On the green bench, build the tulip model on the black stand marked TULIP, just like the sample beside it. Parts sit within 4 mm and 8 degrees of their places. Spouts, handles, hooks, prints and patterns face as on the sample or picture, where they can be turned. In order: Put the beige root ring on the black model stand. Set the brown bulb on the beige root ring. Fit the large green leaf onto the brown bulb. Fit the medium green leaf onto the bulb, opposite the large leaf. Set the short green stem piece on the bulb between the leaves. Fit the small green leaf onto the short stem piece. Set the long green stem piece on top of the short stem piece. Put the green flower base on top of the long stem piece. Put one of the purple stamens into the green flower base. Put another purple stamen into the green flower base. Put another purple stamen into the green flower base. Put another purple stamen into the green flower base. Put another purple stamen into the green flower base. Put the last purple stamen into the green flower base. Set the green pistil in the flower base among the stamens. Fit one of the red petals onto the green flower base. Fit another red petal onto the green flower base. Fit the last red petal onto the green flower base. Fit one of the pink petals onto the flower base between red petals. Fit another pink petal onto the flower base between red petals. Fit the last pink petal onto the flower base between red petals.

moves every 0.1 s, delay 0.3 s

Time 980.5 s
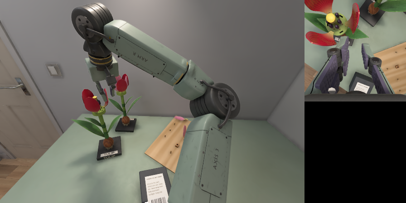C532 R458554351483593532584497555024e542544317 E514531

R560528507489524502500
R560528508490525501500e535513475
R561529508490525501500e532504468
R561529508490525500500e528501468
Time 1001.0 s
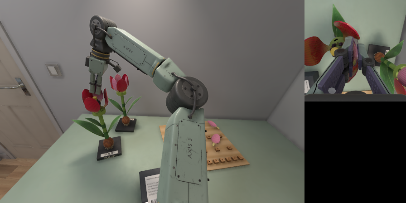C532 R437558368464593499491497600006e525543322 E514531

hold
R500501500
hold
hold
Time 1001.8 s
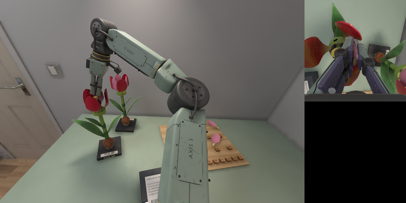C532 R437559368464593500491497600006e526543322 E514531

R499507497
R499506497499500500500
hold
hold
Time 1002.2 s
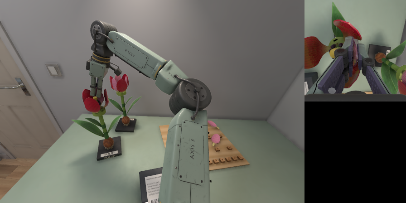C532 R437561367464593500492496600006e527544322 E514531

hold
R499506498
R499507497
hold
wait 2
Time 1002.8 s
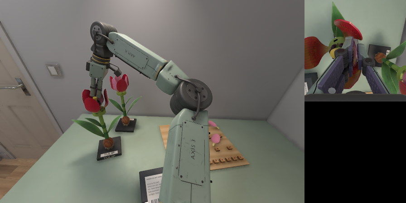C532 R437561367463593501492496600006e528544322 E514531

R500504501
R500502503498500500510
R500501503
hold
hold
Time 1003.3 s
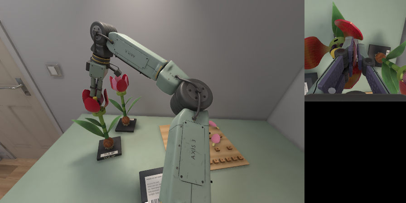C532 R437561367464593501492496600006e528544322 E514531

hold
hold
hold
R504488500
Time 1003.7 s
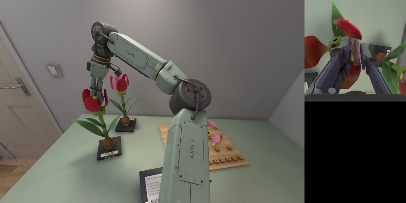C532 R437561367464593500492497600016e527544323 E514531

R509475500
R511468500
R511468501
R510470501
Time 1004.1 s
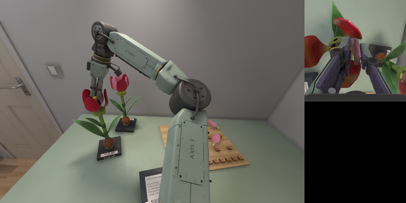C532 R438560367463593499492497600016e527544322 E514531

R512476500500500499540
R525491500501498499540
R541509501502496499540
R554520501502493498540e544518495
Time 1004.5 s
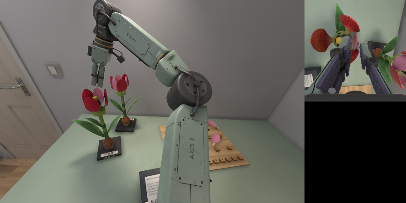C532 R443545368463593499492497600016e524536319 E514531

R561524500502491498540
R562527500503490497540
R562529500504488497500
R560531500504486496500
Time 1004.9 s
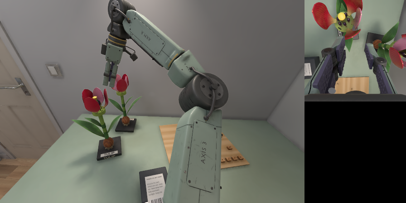C532 R458547368465594500486495599040e535540317 E514531

R560533501504484496500
R558534501505483496500e535518479
R559537500505482495500e534510473
R558537500505481495500e530507472
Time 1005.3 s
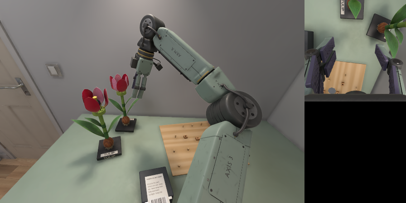C532 R488561368470595500466489594079e559552309 E514531

R557537500504480495500e526504471
R557537500504480495500e523508474
R557536500504481495500e521506473
R557536500504481495500e519509476
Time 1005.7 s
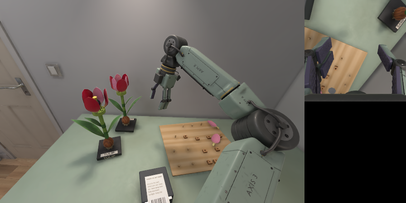C532 R513577368476597500441485580080e573556297 E514531

R558536500504480495500e517513480
R558537500503480495500e514509480
R558537500503480495500e512509482
R557536500503480495500
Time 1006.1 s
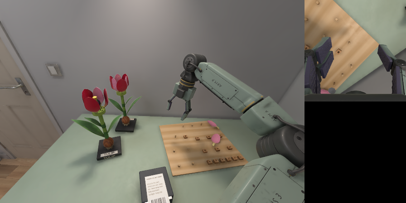C532 R537593368482598500420486559080e581561287 E514531

R557536501502480495500
R556536501502480495500
R556536501502480495500
R556536500502481495500
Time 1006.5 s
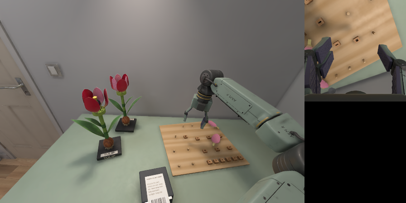C532 R559607368488599499407489535080e585565282 E514531

R556536500501481495500
R548531501501483495500
R537524501501487496500
R520512501501493498500
